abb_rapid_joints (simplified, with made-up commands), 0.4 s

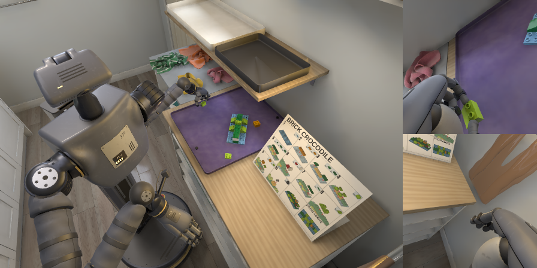R joints 64 36 -72 136 -141 101 -103, 419 -75 172, 0 0 -100, 99 15 0, 96, tips 15 -12 123, 21 106 124, 4 106 125, -13 107 122, -28 104 102. L joints -35 4 83 120 33 -77 9, 49 629 46, 0 0 -100, -30 -95 0, 15, tips 18 -25 107, 17 -67 108, 6 -43 68, -10 -40 61, -21 -39 55. Torso joints 720. Base. Camera 676 -265 976, -40 54 -74, 85 53 -7
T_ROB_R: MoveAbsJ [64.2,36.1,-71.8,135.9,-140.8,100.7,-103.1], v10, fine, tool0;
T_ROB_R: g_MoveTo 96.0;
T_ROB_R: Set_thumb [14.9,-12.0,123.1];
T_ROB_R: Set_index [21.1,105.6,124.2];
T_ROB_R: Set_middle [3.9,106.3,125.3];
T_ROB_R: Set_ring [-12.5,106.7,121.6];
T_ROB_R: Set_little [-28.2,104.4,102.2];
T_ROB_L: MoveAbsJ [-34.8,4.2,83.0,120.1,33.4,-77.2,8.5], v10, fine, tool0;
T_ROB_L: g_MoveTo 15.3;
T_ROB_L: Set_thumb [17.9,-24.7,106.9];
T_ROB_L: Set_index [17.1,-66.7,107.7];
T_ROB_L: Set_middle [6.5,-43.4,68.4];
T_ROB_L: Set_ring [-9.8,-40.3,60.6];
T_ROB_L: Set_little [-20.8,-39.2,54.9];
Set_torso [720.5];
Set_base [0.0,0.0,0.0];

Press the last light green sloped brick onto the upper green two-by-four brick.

T_ROB_R: MoveAbsJ [64.2,36.1,-71.8,135.9,-140.7,100.7,-103.1], v10, fine, tool0;
T_ROB_L: MoveAbsJ [-37.2,12.9,81.5,123.1,43.1,-82.7,4.1], v200, fine, tool0;
T_ROB_L: g_MoveTo 0.8;
T_ROB_L: Set_thumb [19.4,-47.3,96.4];
T_ROB_L: Set_index [22.1,-44.7,95.6];
T_ROB_L: Set_middle [6.5,-43.4,64.6];
T_ROB_L: Set_ring [-9.8,-41.3,57.0];
T_ROB_L: Set_little [-21.1,-40.1,52.3];
